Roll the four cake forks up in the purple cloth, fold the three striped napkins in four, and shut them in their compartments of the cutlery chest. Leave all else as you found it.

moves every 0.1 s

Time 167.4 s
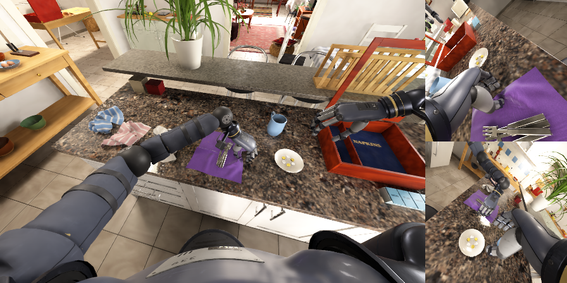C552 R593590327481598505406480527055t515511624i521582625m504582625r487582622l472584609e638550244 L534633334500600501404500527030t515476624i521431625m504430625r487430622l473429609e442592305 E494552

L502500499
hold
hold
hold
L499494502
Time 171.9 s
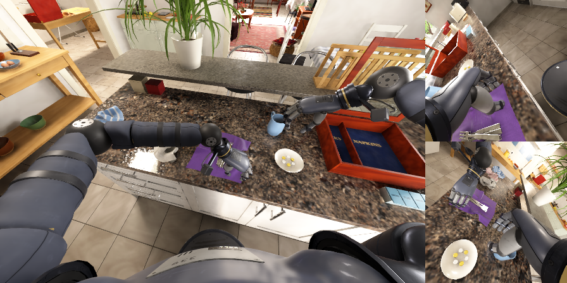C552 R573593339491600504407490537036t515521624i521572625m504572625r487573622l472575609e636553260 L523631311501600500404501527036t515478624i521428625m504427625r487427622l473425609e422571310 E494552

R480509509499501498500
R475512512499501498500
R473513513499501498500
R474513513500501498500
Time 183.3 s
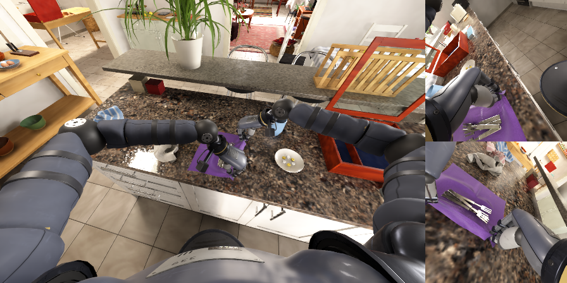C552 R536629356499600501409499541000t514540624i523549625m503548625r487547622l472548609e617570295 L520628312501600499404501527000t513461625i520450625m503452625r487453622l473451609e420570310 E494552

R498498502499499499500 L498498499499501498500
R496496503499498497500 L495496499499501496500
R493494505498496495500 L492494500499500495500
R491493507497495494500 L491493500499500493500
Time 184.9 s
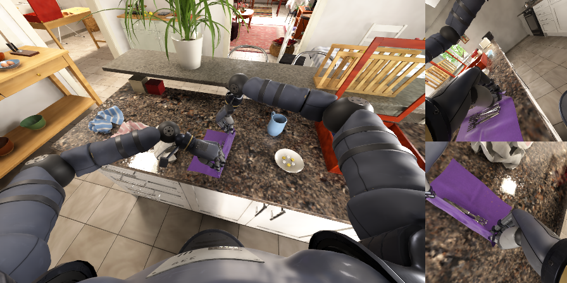C552 R520623363544589484416546528000t514540624i523550625m503549626r487547622l472548609e585562319 L505623315540591489413541525000t513461625i520450625m503452625r487452622l473451609e397585292 E494552

R489506505498500490500 L488507501498500493500
R489507505498500490500e468496510 L489508500498500494500
R489509505497500490500 L490509500498500495500
R490509505498500491500 L490509501498500495500
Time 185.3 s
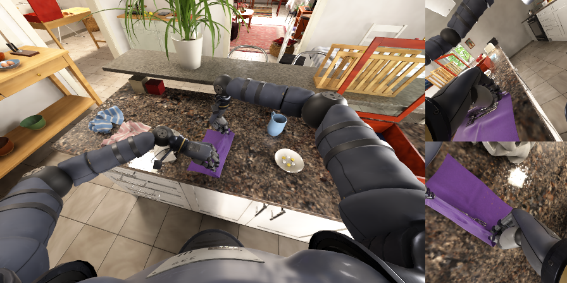C552 R515626364556581480423559525000t514541624i523550626m503549626r487547622l472548609e572561323 L501626316548587487416550524000t513461625i520450625m503452625r487452622l473451609e394590287 E494552

R493508504498500493500 L492507500498501496500
R495505503499500495500 L494505499
L498504498499500499500
R501501502 L500502498
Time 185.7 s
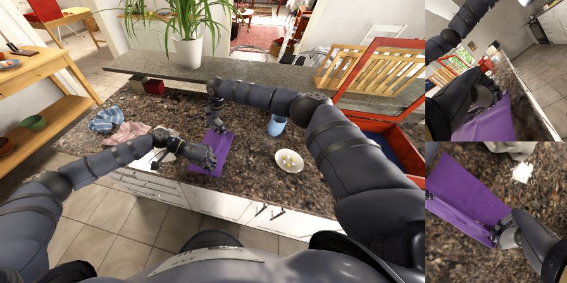C552 R513627365560577479427564524000t514541624i523550626m503549626r487547622l472548609e565562324 L499627317551585486418553523000t513461625i520450625m503452625r487452622l473451609e394593285 E494552

hold
hold
R501501502 L499501498
R500502502501500501500 L498502498500501501500
R500503502501500502500 L497504499500501502500
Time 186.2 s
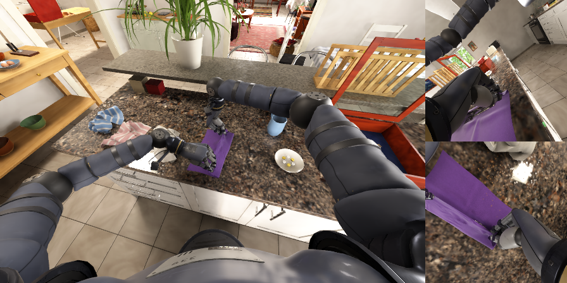C552 R513628365560577480427563525000t514541624i523550626m503549626r487547622l472548609e565562324 L498628317551585486418552524000t513461625i520450625m503452625r487452622l473451609e394593284 E494552

R500504502501500503500 L497505499500500502500
R500505502501500503500 L496505499500500502500
R500505502501500503500 L496506499500500503500e498495501
R499505503502500503500 L496506499
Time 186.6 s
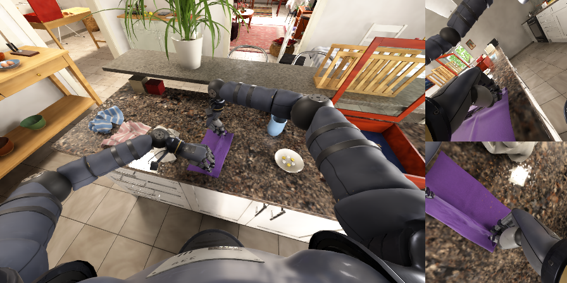C552 R512630365557580480424560525000t514541624i523550626m503549626r487547622l472548609e566564324 L497630317548587487417550524000t513461625i520450625m503452625r487452622l473451609e393592285 E494552

R499504503 L496505499499500502500
R500503502501500502500 L496505499499500502500
R501503502 L497504499
R501502502501500501500
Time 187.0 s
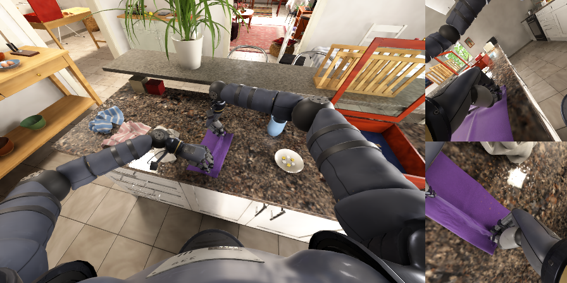C552 R511632365554582482422557526000t514541624i523550626m503549626r487547622l472548609e567565324 L496632318546588487416548524000t513461625i520450625m503452625r487452622l473451609e393592285 E494552

hold
hold
hold
R500500500 L500500500500500500500
hold
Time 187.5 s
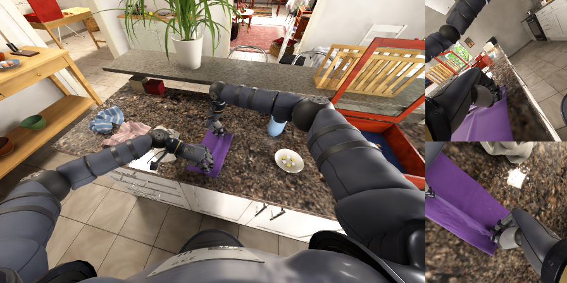C552 R511632365554582482422557526000t514541624i523550626m503549626r487547622l472548609e567565324 L496632318546588487416548524000t513461625i520450625m503452625r487452622l473451609e393592285 E494552

hold
hold
R500500500 L500500500
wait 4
Rt504524489i497485493m502493496r500501500l500502500 Lt505473488i499515493m502506496r500499500l499499500
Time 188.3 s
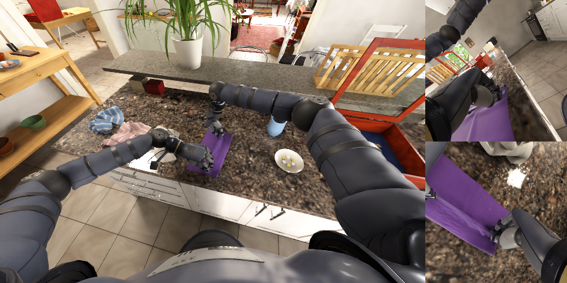C552 R511632365554582482422557527000t514541624i523550626m503549626r487547622l472548609e567565324 L496631318546588487416548524000t513461625i520450625m503452625r487453622l473451609e393592285 E494552

Rt502510495i498496497m501502498r500508500l499508501 Lt503487495i500503498m501497499r500492500l499494500
Rt501494500i500511501m501512499r500513500l499514501 Lt502503499i500490500m501487500r500488500l499488500
Rt502488501i502515501m501512499r500515500l500514500 Lt501510500i500488500m500487500r500486499l500485501
Rt502486502i501513500m501514500r500511500 Lt502513501i499486500m500486500r500489500l500491500
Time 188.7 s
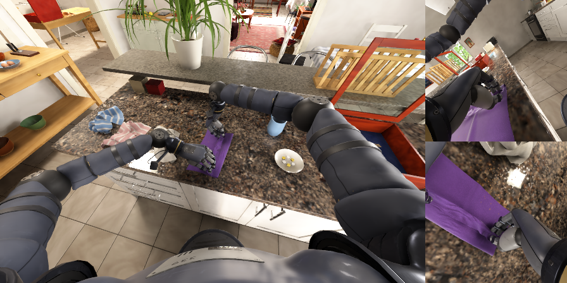C552 R511632365554582482422557527011t515534624i521562626m504560625r487561622l471562610e567565324 L496631318546588487416548524010t515465624i522441625m504440625r487440622l472438610e393592285 E494552

Rt500491501i500507499m500507500l501506499 Lt500510501i500491500m500493500l501493500
Rt500497500i500501499m500503500r500503500 Lt500503500i499496500m500498500
hold
Ri500499500m500499500 Li500501500
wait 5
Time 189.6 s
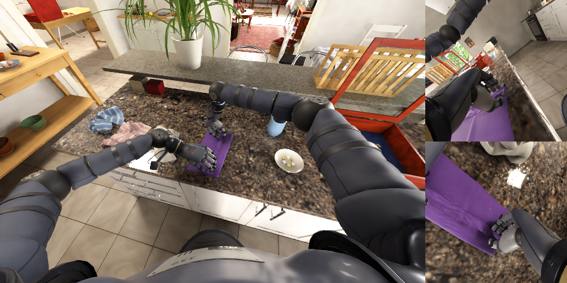C552 R511632365554582482422557527020t515529624i521564625m504564625r487565622l472566609e567565324 L496632318546588487416548524020t515471624i521436625m504436625r487436622l473433609e393592285 E494552

R500497502 L497495498
R500494503 L492490497500501501500
R497489503 L487484499
R495486503500499501500 L484480501501500502500
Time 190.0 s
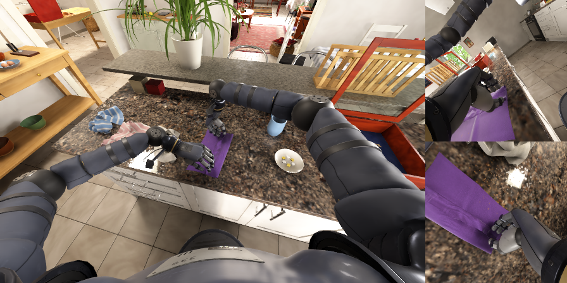C552 R510629366554582482422557527020t515529624i521564625m504564625r487565622l472566609e566564324 L493628318545588486415547524020t515471624i521436625m504436625r487436622l473433609e390589284 E494552

R496485501500499502500 L482479504501499504500
R498485498501500503500 L481481506501498505500
R501486495502500505500 L480482508501498505500
R504486492502500508500 L480482508501498506500e489480499
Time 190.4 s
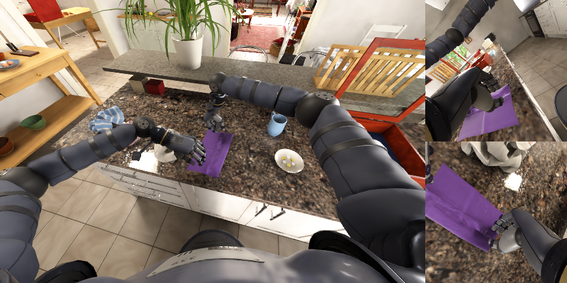C552 R509623366550585484419552527020t515529624i521564625m504564625r487565622l472566609e569562324 L484619320540591489412541523020t515471624i521436625m504436625r487436622l473433609e385583283 E494552

R506487491502500509500 L480482508501498506500
R507487491503500509500 L480483508501498506500
R506488490503500508500 L479483508501498506500
R506488490502501508500 L479482508501498506500
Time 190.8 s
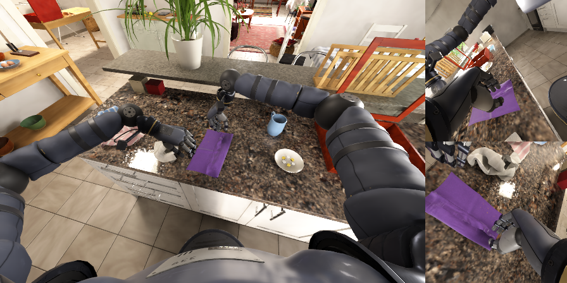C552 R511618362538592488413540529020t515529624i521564625m504564625r487565622l472566609e581561321 L475612324532594492408533521020t515471624i521436625m504436625r487436622l473433609e381575282 E494552

R506488490502501508500 L479482508501498506500
R506488490503500509500 L480483508501498506500
R506488490503500509500e525497489 L480483507501498506500
R506489490502500508500 L480484507501499505500
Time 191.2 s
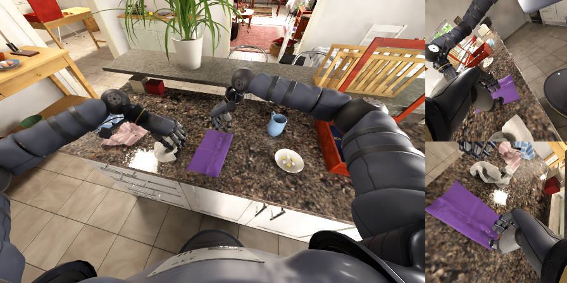C552 R513613358526596492409527531020t515529624i521564625m504564625r487565622l472566609e592561317 L465604328524597495405524518020t515471624i521436625m504436625r487436622l473433609e378569281 E494552

R505490492502500506500 L484486506501499504500
R503493494501500505500 L489490505501499503500
L494495503
L498499501500500501500
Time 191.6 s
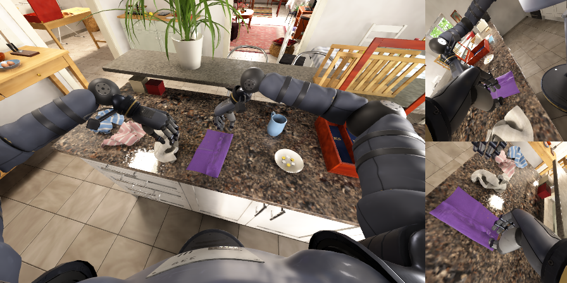C552 R514610355519598494407520531020t515529624i521564625m504564625r487565622l472566609e597561314 L460600330520598496404520517020t515471624i521436625m504436625r487436622l473433609e377566280 E494552

hold
hold
R500502496501500501500t500495500i500505500m500505500r500505500l500506500 L499502498500499500500
R500504492501500503500t500487500i500514500m500514500r500511500l500513500 L499504497500498499500
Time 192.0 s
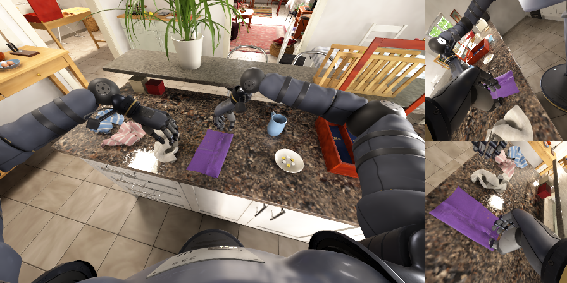C552 R514610355518598494407519531022t515528624i521565625m504565625r487566622l472567609e598561313 L460600330519598496403519517020t515471624i521436625m504436625r487436622l473433609e377566280 E494552

R499507487501501505500t500485500i500515500m500515500r500512500l500515500 L499507495500496498500
R498508484502501506500r500511500 L499509494500495498500
R498510483503501507500m500505500 L498509494500495498500e493500489
R498510483502501507500 L498509494500496498500
